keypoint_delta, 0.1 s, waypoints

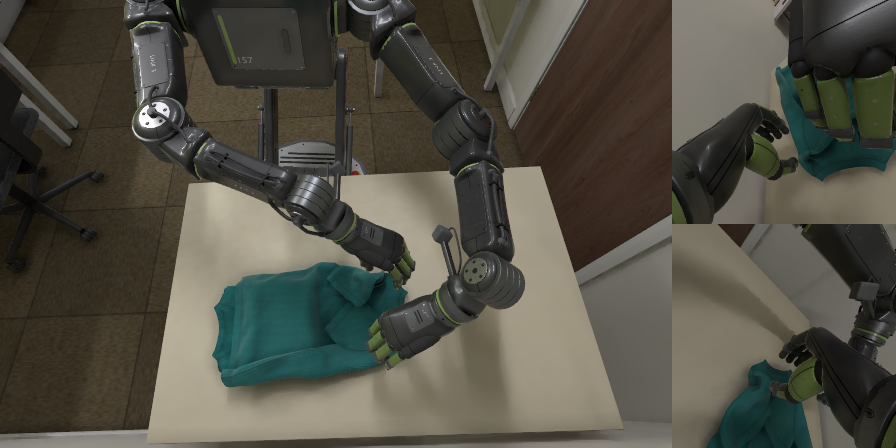R 62 688 240, 10 97 -23, 98 -14 -17, 39, tips 15 20 124, 21 74 125, 4 74 125, -13 74 122, -28 76 109. L 74 690 110, -7 99 -16, 95 11 28, 40, tips 15 -20 124, 21 -74 125, 4 -74 125, -13 -75 122, -28 -76 109. Base. Camera 780, -4 90 44, 100 4 0

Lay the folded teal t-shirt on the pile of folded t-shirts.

R498489501507500498498501500t500500500i500500500m500500500r500499500l500498500 L500490502503501500495500498t500500500i500501500m500500500r500500500l500500500 B500500500
